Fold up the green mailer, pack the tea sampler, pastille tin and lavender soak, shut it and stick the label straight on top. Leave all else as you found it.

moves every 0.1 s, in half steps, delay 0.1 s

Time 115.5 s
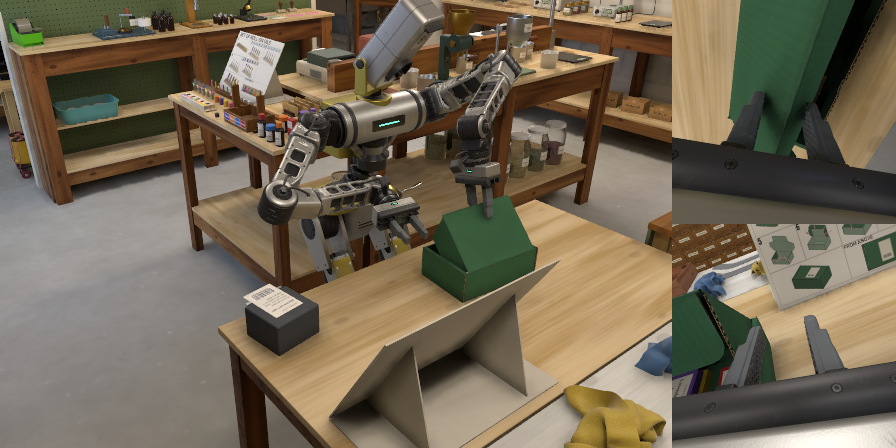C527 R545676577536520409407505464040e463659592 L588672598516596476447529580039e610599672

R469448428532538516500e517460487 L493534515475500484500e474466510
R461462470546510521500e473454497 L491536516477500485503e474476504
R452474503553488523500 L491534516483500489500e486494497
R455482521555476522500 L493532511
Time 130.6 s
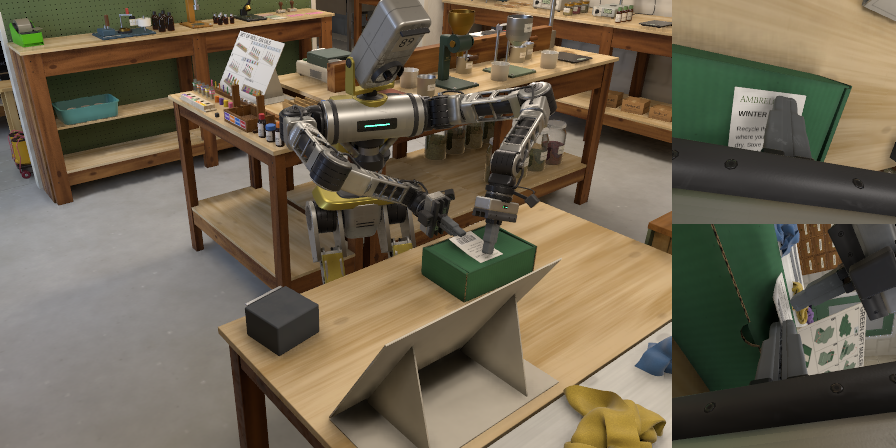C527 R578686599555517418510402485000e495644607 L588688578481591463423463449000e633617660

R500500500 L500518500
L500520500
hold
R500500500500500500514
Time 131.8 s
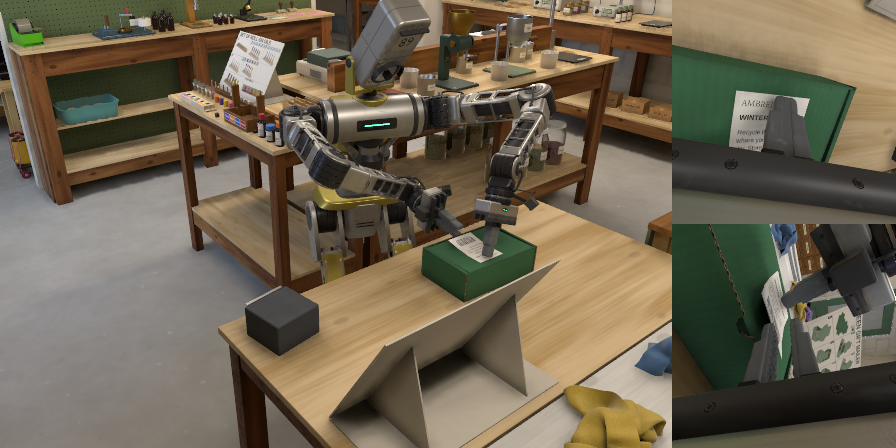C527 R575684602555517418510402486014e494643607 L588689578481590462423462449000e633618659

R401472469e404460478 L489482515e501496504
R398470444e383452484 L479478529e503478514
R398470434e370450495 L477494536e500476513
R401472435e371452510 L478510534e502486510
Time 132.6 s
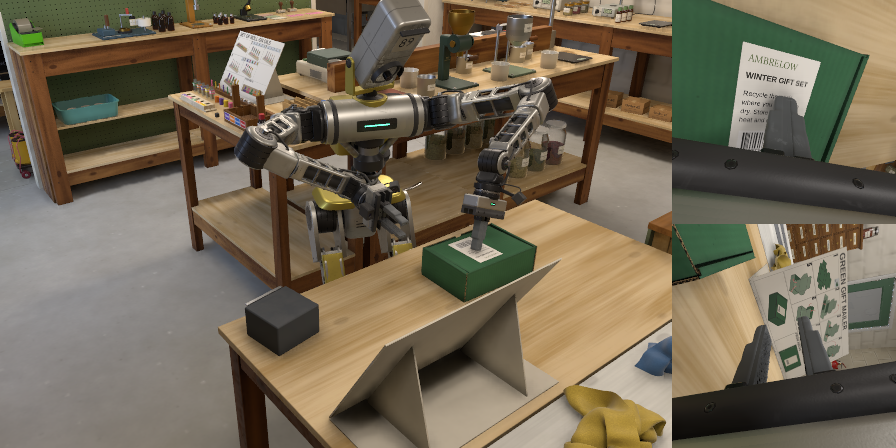C527 R538673583555517418509401486044e450628606 L583689586481590462423462449000e633614662

hold
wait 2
R499502498 L500516500
L500504500
L499490503
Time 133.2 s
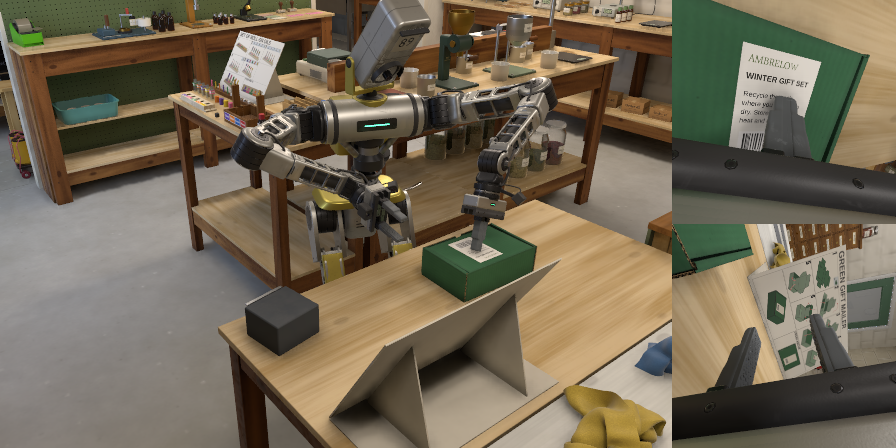C527 R537673583555517418509401486050e448629606 L583689586481590462423462449000e634615662

L490482514
L481478529
L477494534
L478512534
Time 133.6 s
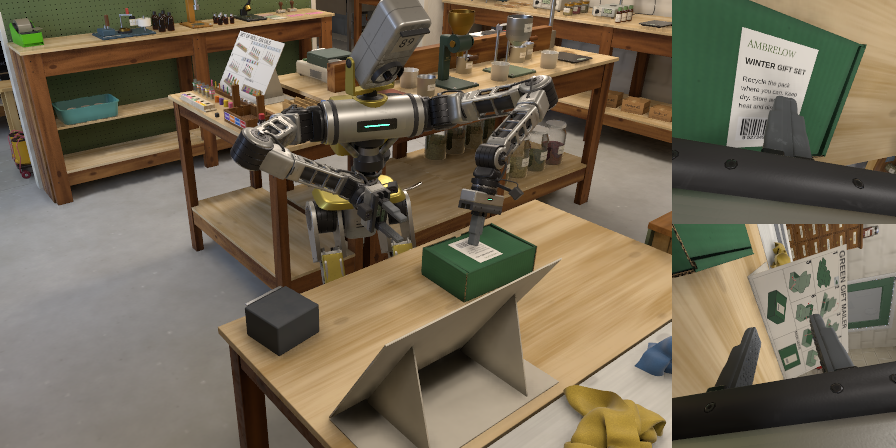C527 R537673583555517418510402486050e447629606 L581686590481591462423463449000e634613664

L486522520e506514500
L494524507e507524495
L500522500
L500518500
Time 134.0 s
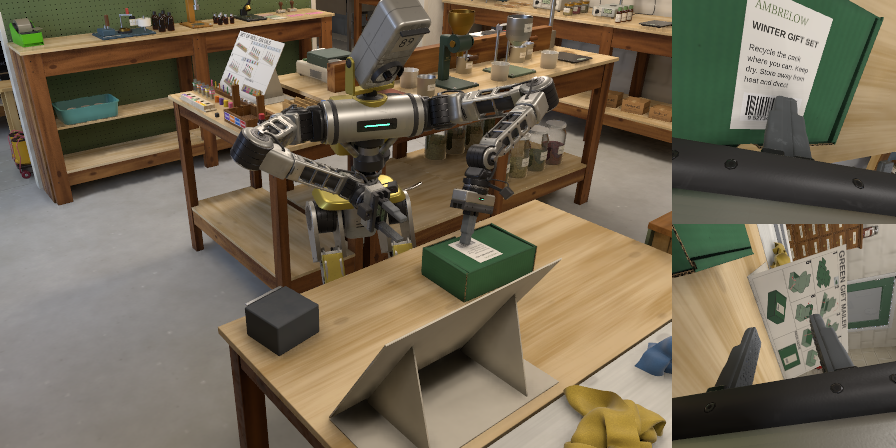C527 R537673583555517418510402486050e447629606 L578689594481591462423462449000e635615664

L500520500
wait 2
L500516500
L500506500
L500492500
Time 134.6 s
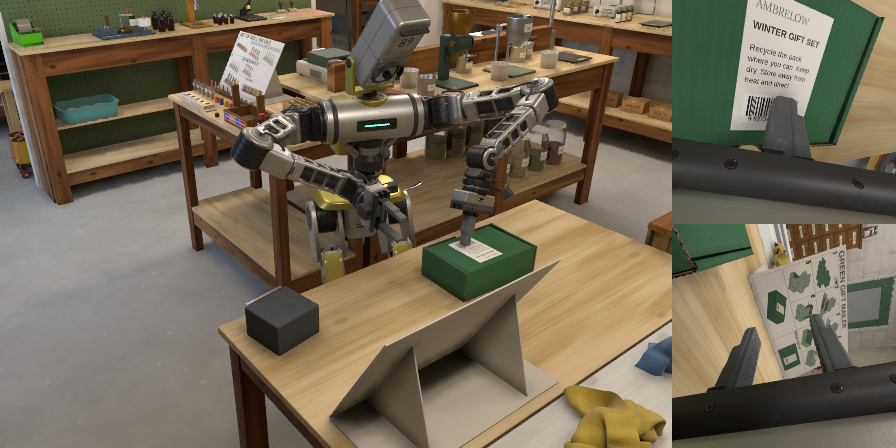C527 R537673583555517418509401486050e448629606 L578690594481590462423462449000e635615664

L501466502
L503438501500500500540
L511422507500500500540
L521414511500500500535e512474538
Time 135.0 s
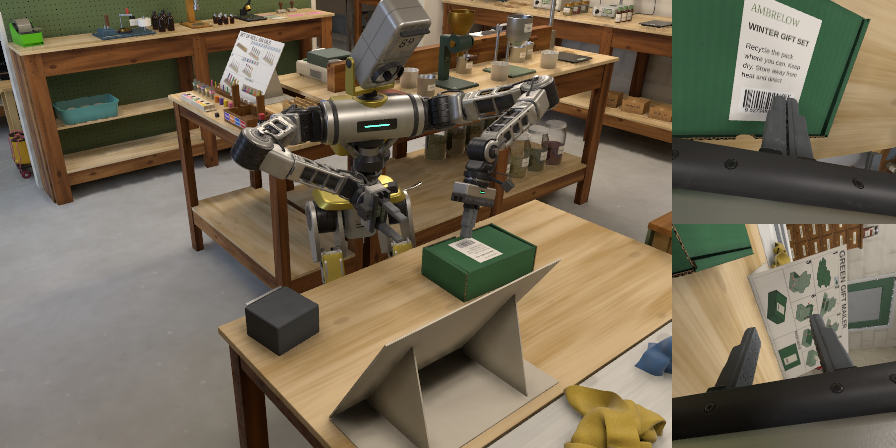C527 R537673583555517418510402486050e447629606 L578682594481591462423463449015e636613666

L528412517e512472544
L531416520e512478544
L526432518
L519452512
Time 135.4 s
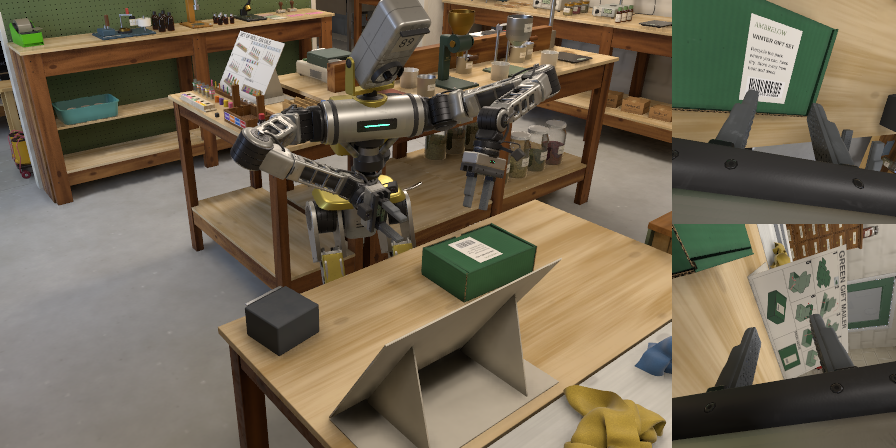C527 R537673583555517418509402486050e447629606 L584664598481591462423462449050e639608675

L510476505
L503492501
L500500500
hold
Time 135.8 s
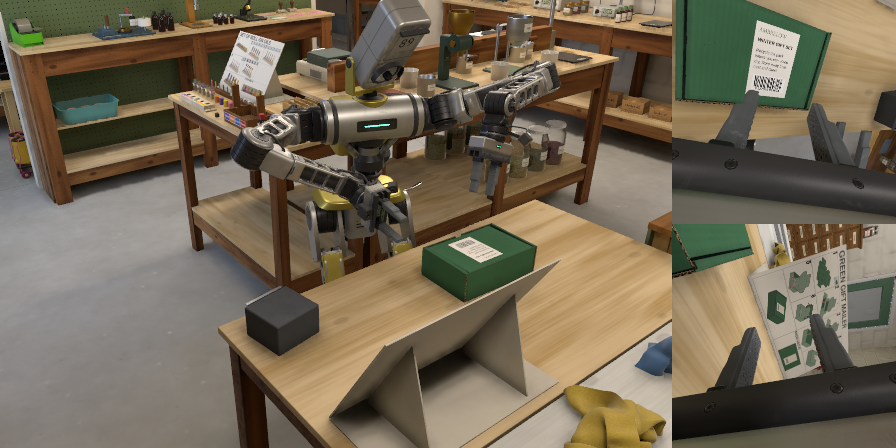C527 R537673583555517418510402486050e447629606 L586657600481591462423462449050e640607679

hold
hold
hold
hold
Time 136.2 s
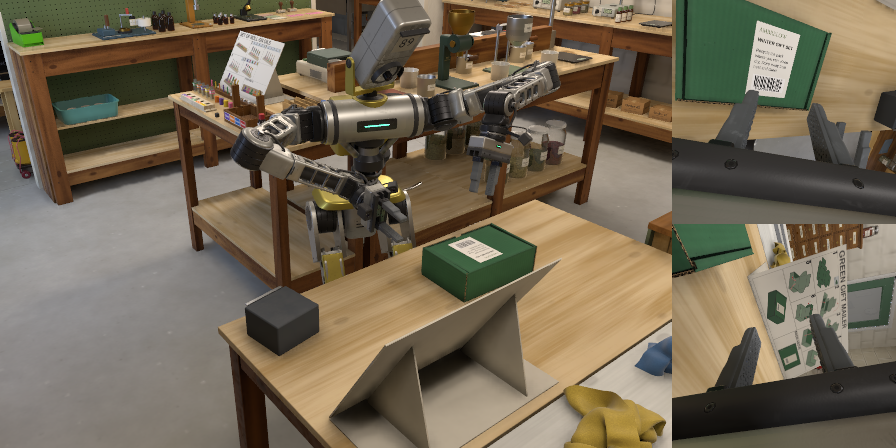C527 R537673583555517418510402486050e447629606 L586657600481591462423463449050e640607678

hold
hold
hold
hold
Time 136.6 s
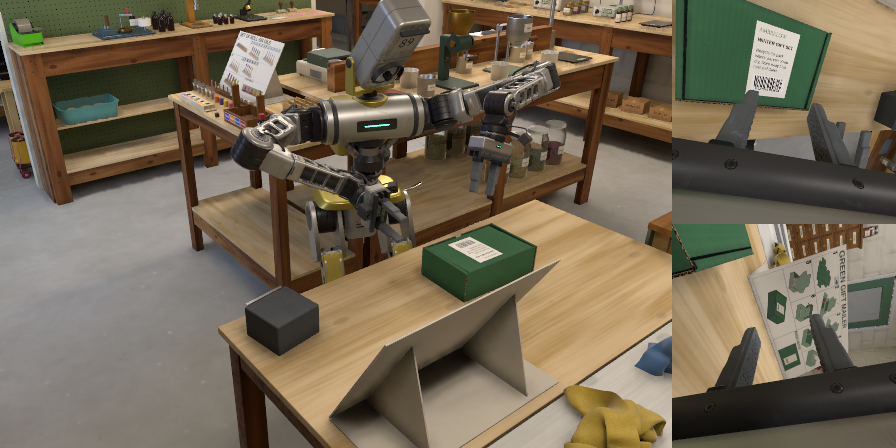C527 R537673583555517418510402486050e447629606 L586657600481591462423463449050e640607678

done
